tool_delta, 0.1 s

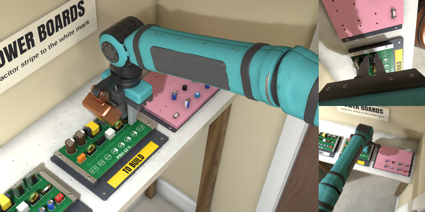R -49 846 756, 0 100 0, 78 0 -63, 18. Camera 873, 2 73 68, 100 -3 0

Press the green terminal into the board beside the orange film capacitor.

R500500501500500500506
